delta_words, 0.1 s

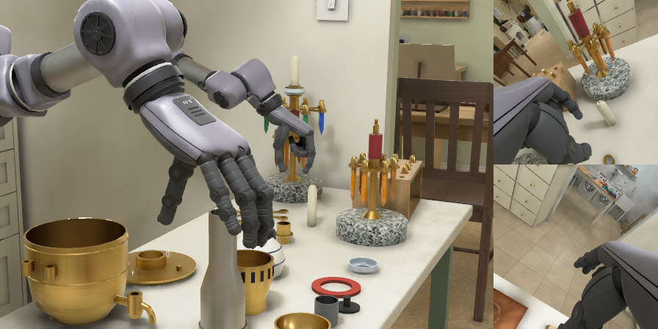R -33 235 771, 0 100 0, 88 0 -47, 96, tips 15 -12 123, 26 105 124, 5 106 125, -16 106 122, -40 102 103. L 111 381 1682, -2 100 -8, -100 -1 4, 22, tips 15 -21 125, 23 -72 126, 5 -43 74, -11 -40 66, -27 -38 60. Base. Camera 506, 0 22 98, 100 -1 0

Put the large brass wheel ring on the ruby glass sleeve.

R right 0 L left 42 down 31 away 17 tipaway 2 ccw 3 close 1t500500500i500500499m500500500r500500500l500500500
